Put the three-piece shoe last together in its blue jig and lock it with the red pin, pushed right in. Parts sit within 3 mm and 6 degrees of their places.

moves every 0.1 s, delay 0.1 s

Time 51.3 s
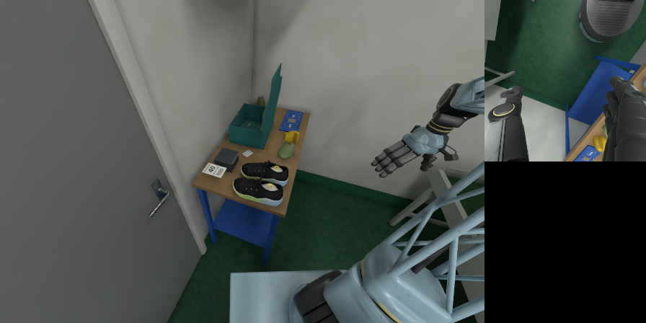C545 R659630375500600500400500496152t500408676i530590678m500590678r470590678e599515288

hold
R490501499500498500500t500503500i500497500m500497500r500497500
R476502498500496500500t500507500i500493500m500493500r500493500
R457502496500492500500t500510500i500490500m500490500r500490500
R442502495500489500500t500510499i500490499m500490499r500490499
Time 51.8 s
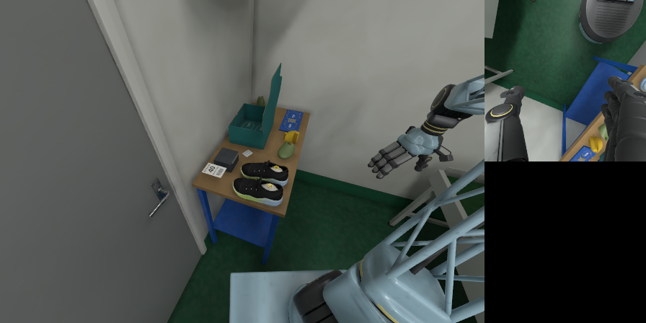C545 R650631374500600500400500491145t500414677i530583679m500583679r470583679e593513286

R433503494500486500500t500509499i500490499m500490499r500490499
R431503495500485500500t500508500i500490500m500490500r500490500
R431503495500484501500t500507500i500490500m500490500r500490500
R432504494500483501500t500507500i500489500m500489500r500489500
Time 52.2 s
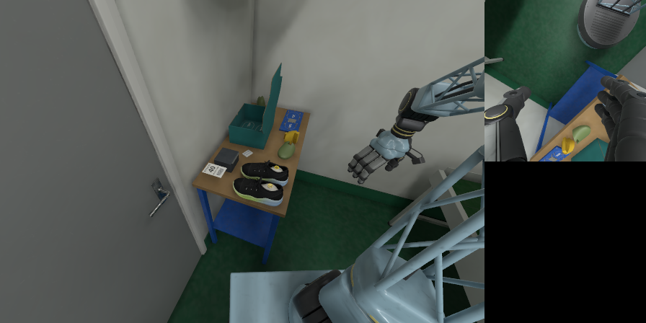C545 R626632372501600501404501473125t500424676i530571678m500571678r470571678e581508282

R431504494499483501500t500507500i500495500m500495500r500495500
R431504495499484501500t500508499i500496500m500496500r500496500
R431504495500484501500t500499500i500499500m500499500r500499500
R432504495500484501500t500502500i500494500m500494500r500494500
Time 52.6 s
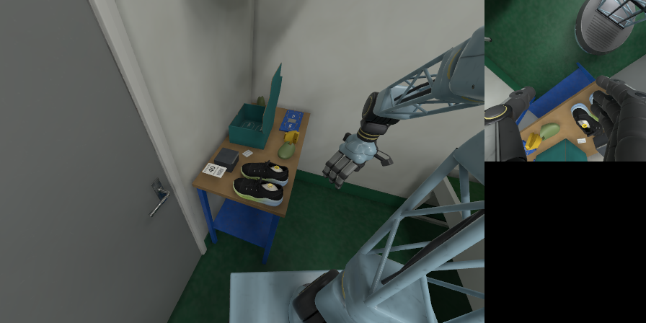C545 R595634369501600500414501449109t500432676i530564678m500564678r470564678e563504275

R431503495500484501500t500499500i500499500m500499500r500499500
R431503495500484501500t500504500
R431504495500485501500t500505500i500499500m500499500r500499500
R431504494500485501500i500501500m500501500r500501500
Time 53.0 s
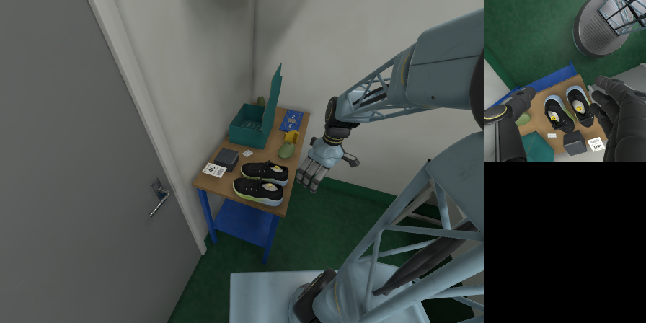C545 R570636366501600500426501433106t500432676i530562678m500562678r470562678e554504271

R431504495499486502500
R432504495499486502500
R434503496500486501500
R437503496500487501500
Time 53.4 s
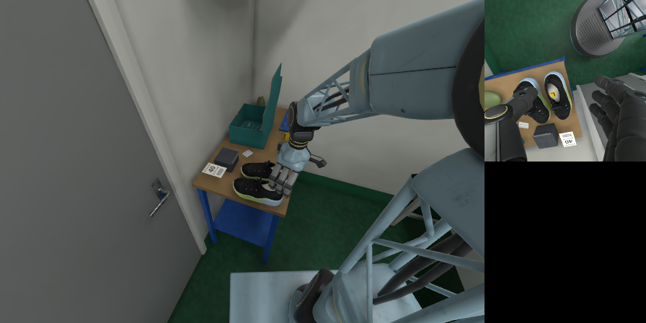C545 R539638363501600500443501418103t500435676i530562678m500562678r470562678e548503268

R447503497500489501500
R461503498500492502500
R477501500500495502500
R490500500
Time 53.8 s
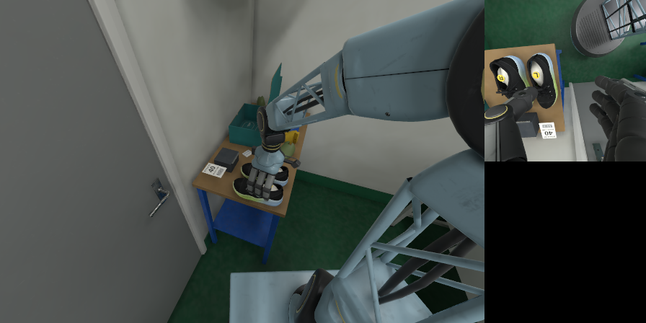C545 R522639362501600500453500412103t500435676i530562678m500562678r470562678e549504271

hold
hold
hold
B500500498
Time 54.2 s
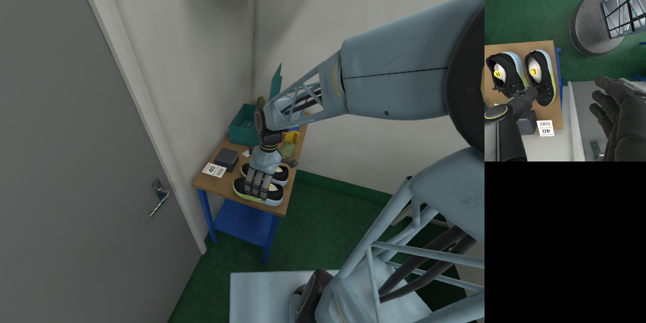C545 R522639362500600500453500412103t500435676i530562678m500562678r470562678e549504271

B500500493
B500500484
B500500475
B500500467
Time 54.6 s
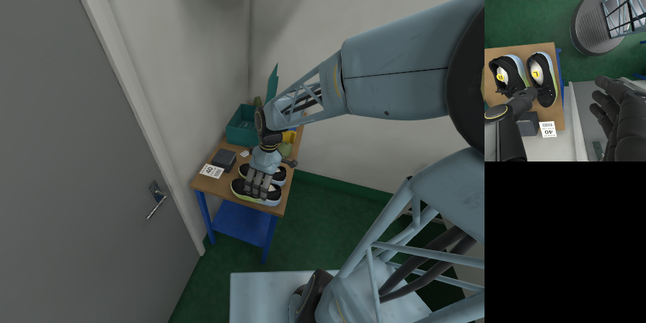C545 R522639362500600500453500412103t500435676i530562678m500562678r470562678e549504271

R501500500 B500500461
B500500454
B500500447
B500500440
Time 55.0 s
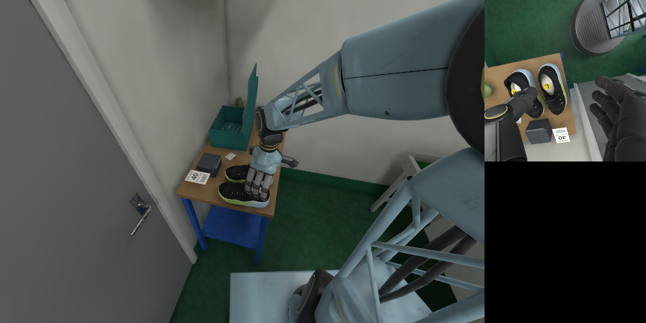C545 R522639362500600500453500412103t500435676i530562678m500562678r470562678e549504271

B500500434
R501500500 B500500430
B500500426
B500500422
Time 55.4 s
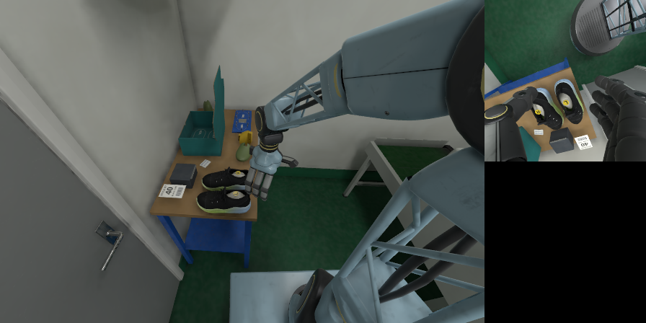C545 R522639362500600500453500412103t500435676i530562678m500562678r470562678e549504271

B500500419
B500500417
B500500416
B500500416
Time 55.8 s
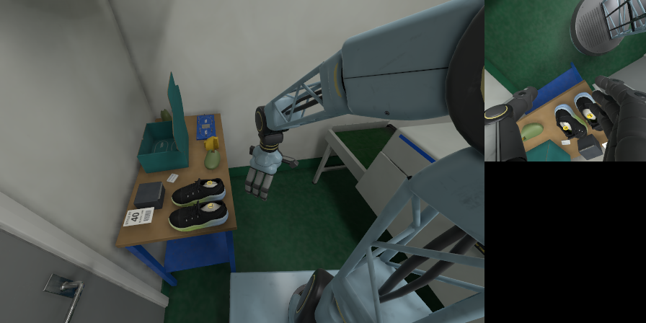C545 R522639362500600500453500412103t500435676i530562678m500562678r470562678e549504271

B500500416
B500500417
B500500419
B500500423
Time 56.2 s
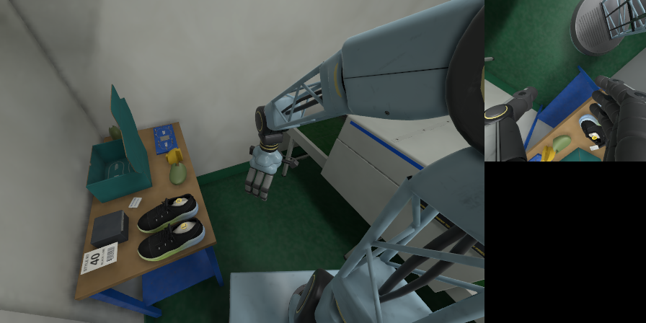C545 R522639362500600500453500412103t500435676i530562678m500562678r470562678e549504271

B500500426
B500500431
B500500436
B500500441
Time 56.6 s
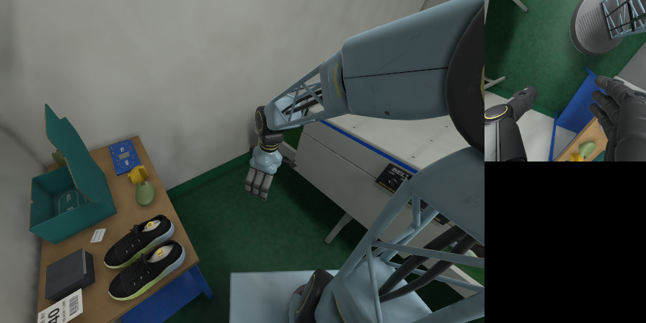C545 R522639362500600500453500412103t500435676i530562678m500562678r470562678e549504271

B500500447
B500500454
B500500462
R499499500 B500500469
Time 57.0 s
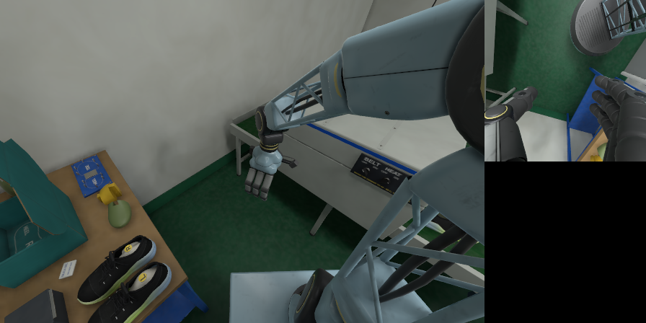C545 R522639362500600500453500412103t500435676i530562678m500562678r470562678e549504271

B500500477
B500500485
R499500500
B503500500
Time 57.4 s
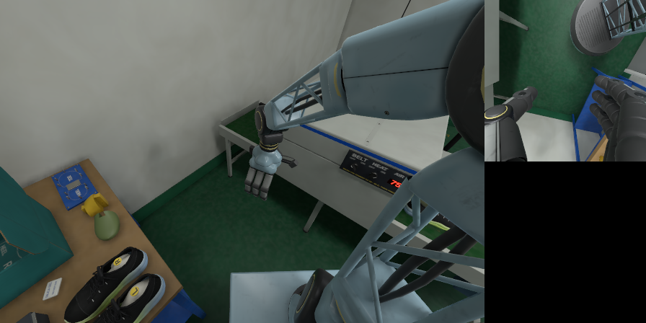C545 R522639362500600500453500412103t500435676i530562678m500562678r470562678e549504271

B507500505
B514500509
B520500513
B526500517
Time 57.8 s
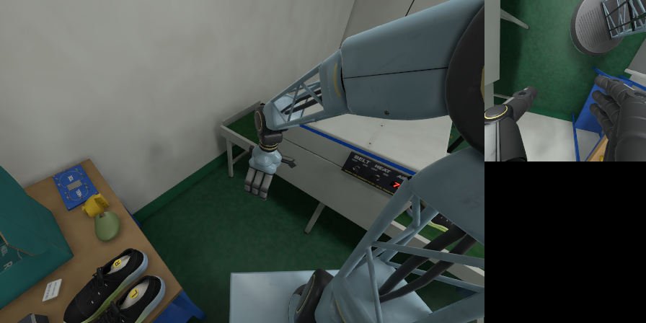C545 R522639362500600500453500412103t500435676i530562678m500562678r470562678e549504270

B532501521
B538501524
B543501526
R500501500 B548501529
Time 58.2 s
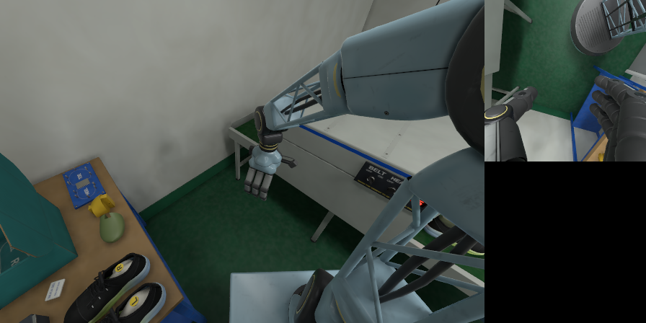C545 R522639362500600500453500412103t500435676i530562678m500562678r470562678e549504269

B553502533
R499500500 B558502536
B562502537
B566502539
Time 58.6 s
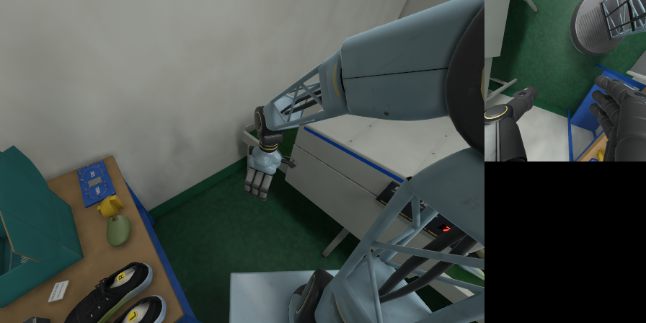C545 R522639362500600500453500412103t500435676i530562678m500562678r470562678e549504271

B569503542
B572503545
B574503546
B576503546
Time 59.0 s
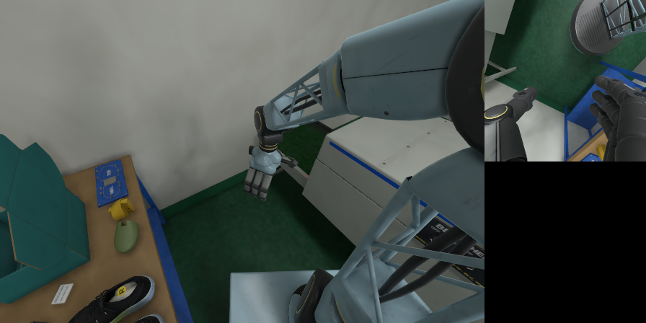C545 R522639362500600500453500412103t500435676i530562678m500562678r470562678e549504271

B578504547
B579504548
B579504548
B579504547
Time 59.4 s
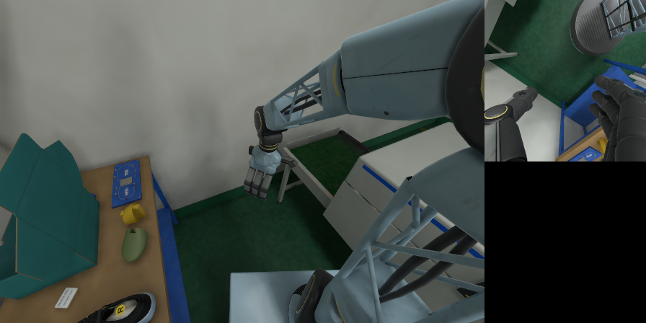C545 R522639362500600500453500412103t500435676i530562678m500562678r470562678e549504267

B578504547
B577504546
B576503545
B574503544
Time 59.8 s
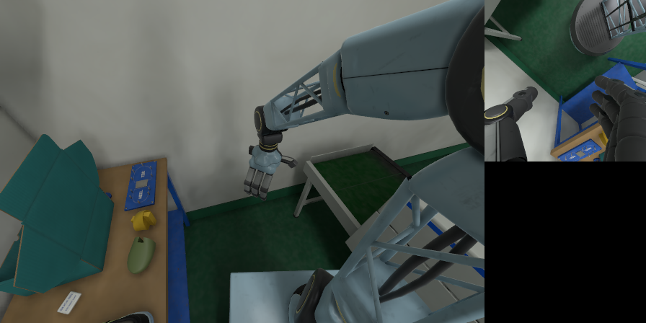C545 R522639362500600500453500412103t500435676i530562678m500562678r470562678e549504271

B571503543
B568503542
B565503539
B561503537
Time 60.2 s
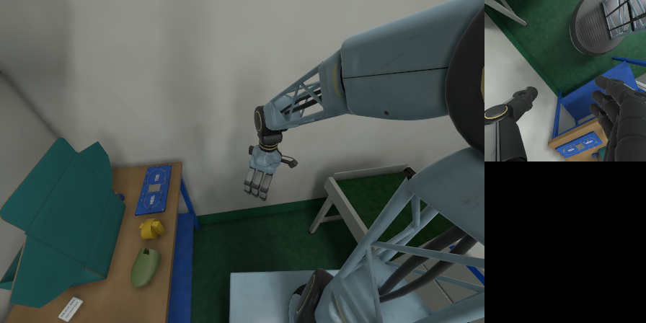C545 R522639362500600500453500412103t500435676i530562678m500562678r470562678e549504271

B557502534
B553502530
B548502529
B542502526
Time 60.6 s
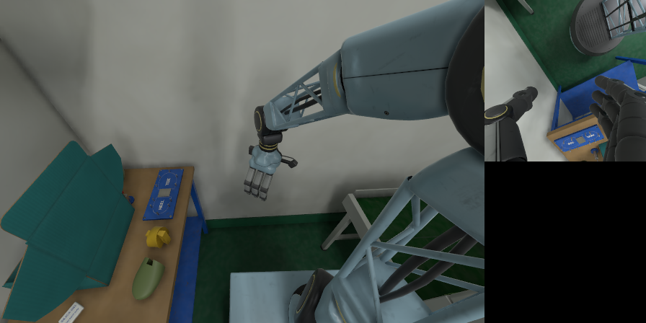C545 R522639362500600500453500412103t500435676i530562678m500562678r470562678e549504270

B536501521
B531501516
R501500500 B526501513
B520501510
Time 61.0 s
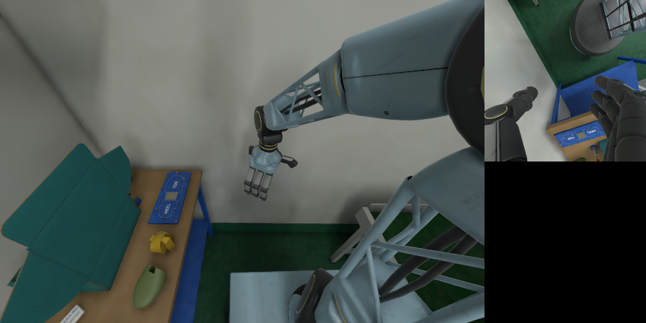C545 R522639362500600500453500412103t500435676i530562678m500562678r470562678e549504271

B513501506
B506501503
B504501505
B510501514
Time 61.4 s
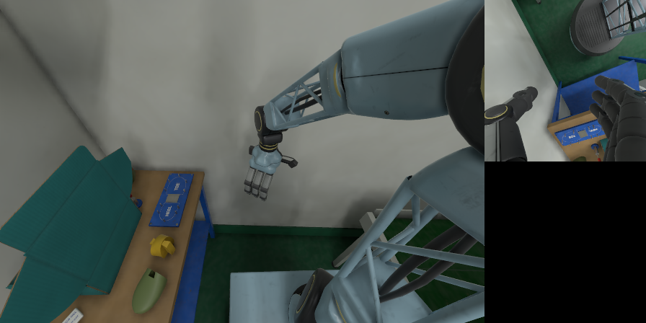C545 R522639362500600500453500412103t500435676i530562678m500562678r470562678e549504271

B521501527
B532502537
B541502545
R499500500 B549502553
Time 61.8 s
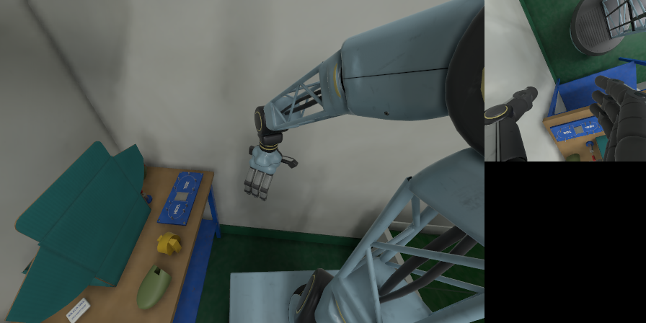C545 R522639362500600500453500412103t500435676i530562678m500562678r470562678e549504271

B555503561
B560504569
B563504573
B564504572
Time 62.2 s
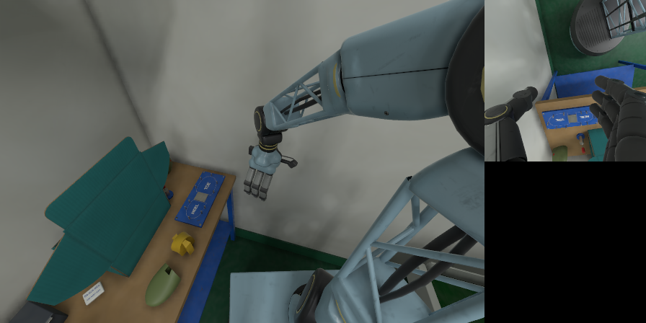C545 R522639362500600500453500412103t500435676i530562678m500562678r470562678e549504271

B563504572
B559504569
B554503563
B548502555
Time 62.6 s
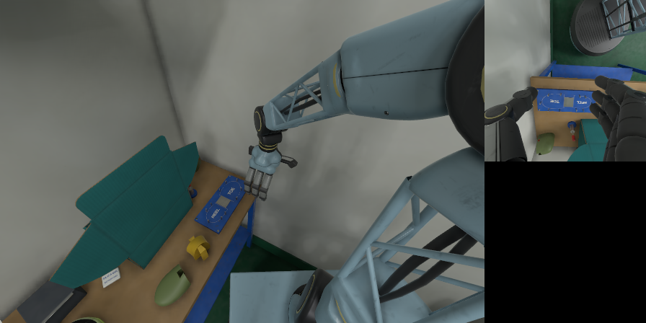C545 R522639362500600500453500412103t500435676i530562678m500562678r470562678e550504268

B540502545
B530501535
B519500522
R502499499 B509500510
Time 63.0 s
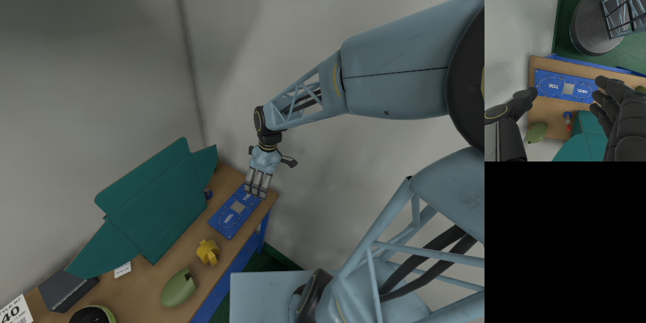C545 R522639362500600500453500412103t500435676i530562678m500562678r470562678e550504270

B502500511
B499500524
R499500499 B499500542
B500500556
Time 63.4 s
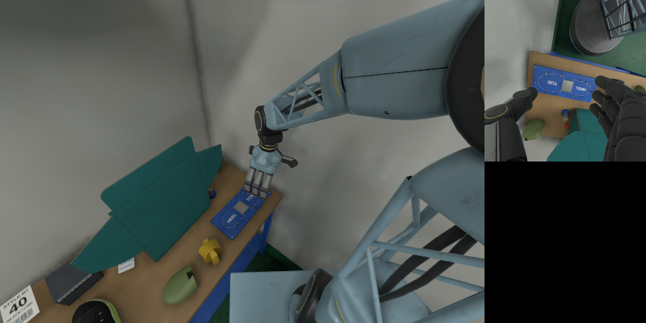C545 R522639362499600500453500412103t500435676i530562678m500562678r470562678e549504271

R499500500 B500500564
B500500568
B500500567
B500500561
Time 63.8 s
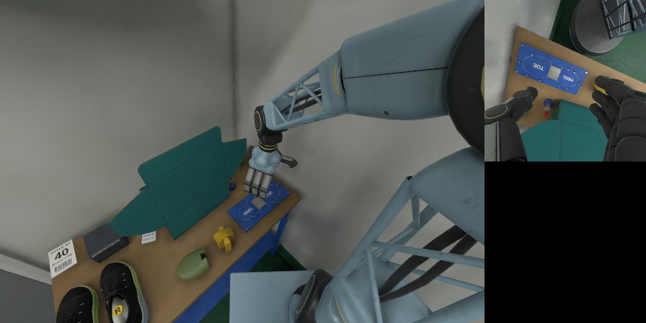C545 R522639362500600500453500412103t500435676i530562678m500562678r470562678e549504271

R500500500 B499500550
B499500535
R501500500 B500500518
hold
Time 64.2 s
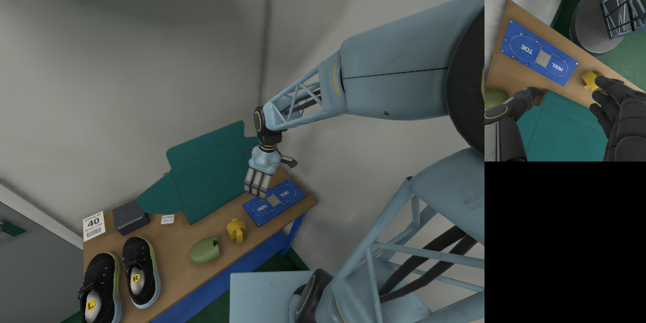C545 R522639362500600500453500412103t500435676i530562678m500562678r470562678e549504271

R502500501
hold
hold
hold
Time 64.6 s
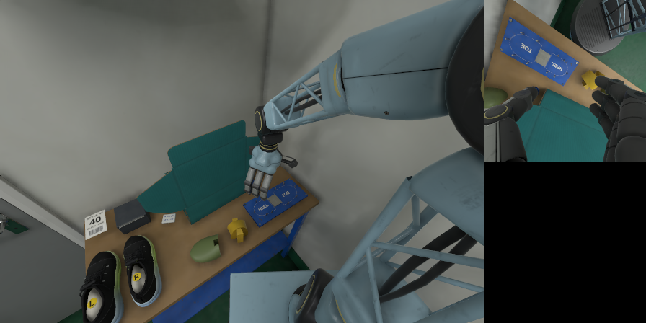C545 R522639362500600500453500412103t500435676i530562678m500562678r470562678e549504271

R490507493500497500500t500497500i500503500m500503500r500503500
R479514484500493499500t500494500i500507500m500507500r500507500
R466523475499488498500t500491500i500509500m500509500r500509500
R460527469499485498500
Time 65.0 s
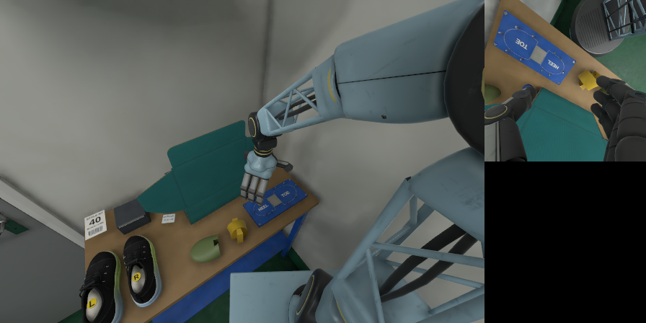C545 R515644356501600500461500408114t500431676i530568678m500568678r470568678e550504273

R456530467499482498500i500503500m500503500r500503500
R456530466499482498500
R460527469499484498500
R466524474499486499500e506508540
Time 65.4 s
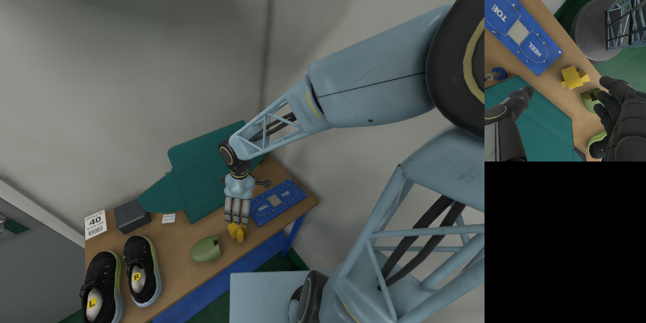C545 R499655344505600499482500402121t500427676i530571678m500571678r470571678e552505281

R468522475499487499500e504510542
R468522476499487499500e503514549
R467523475500487499500e500518556
R467522475500488499500e497523560
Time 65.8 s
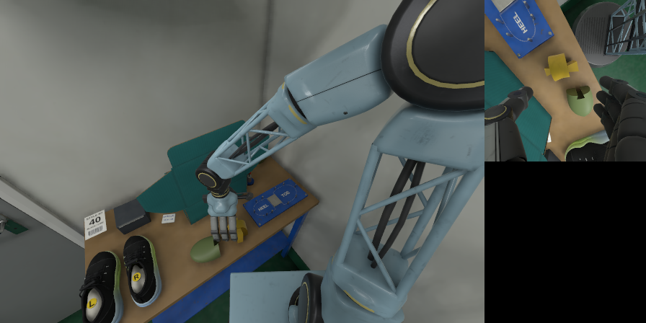C545 R485665332508600500503500400121t500426676i530571678m500571678r470571678e553511305

R468522475500488499500e490527560
R468521476500489499500e483528555
R473518480500491499500e476520535
R480514484500493499500e476511516
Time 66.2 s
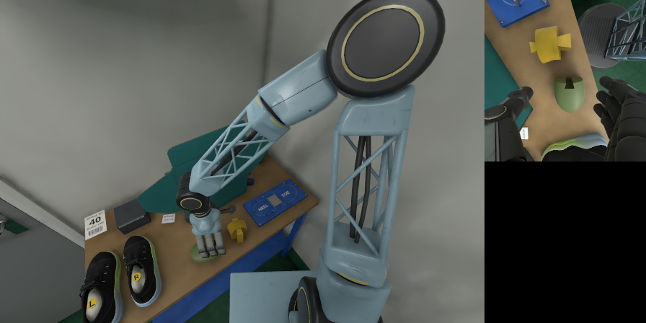C545 R472673322510599502519500402121t500426676i530571678m500571678r470571678e545521325

R489507491500496500500e485504505
hold
hold
hold
